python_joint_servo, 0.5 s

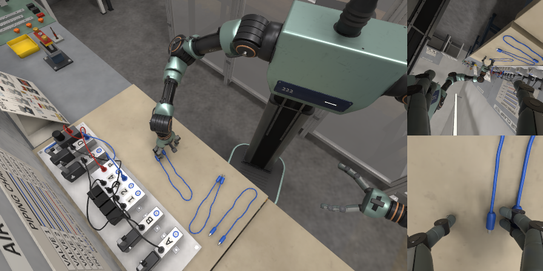R joints -25 56 105 51 -76 41, 307 -464 837, -4 -2 -100, 88 -47 -3, 73, tips 0 -42 146, 12 48 145, -12 49 146. L joints -14 50 115 -63 86 27, 301 189 1057, -23 -91 -34, 93 -10 -36, 126, tips 0 75 145, 12 -74 147, -12 -74 147. Torso joints 803. Base. Camera 693 -143 1780, -48 -18 -86, -39 92 2
right.servo_j([-0.436, 0.976, 1.825, 0.894, -1.332, 0.714])
right.gripper.move(0.073)
right.move_thumb(0.000, -0.042, 0.146)
right.move_index(0.012, 0.048, 0.145)
right.move_middle(-0.012, 0.049, 0.146)
left.servo_j([-0.248, 0.870, 2.011, -1.092, 1.508, 0.467])
left.gripper.move(0.126)
left.move_thumb(0.000, 0.075, 0.145)
left.move_index(0.012, -0.074, 0.147)
left.move_middle(-0.012, -0.074, 0.147)
torso.move(0.803)
base.move(0.000, 0.000, 0.000)

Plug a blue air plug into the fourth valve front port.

right.servo_j([-0.398, 0.914, 1.759, 0.857, -1.337, 0.653])
right.gripper.move(0.055)
right.move_thumb(0.000, -0.034, 0.142)
right.move_index(0.012, 0.038, 0.146)
right.move_middle(-0.012, 0.037, 0.146)
left.servo_j([-0.238, 0.859, 2.013, -1.101, 1.515, 0.481])
torso.move(0.802)
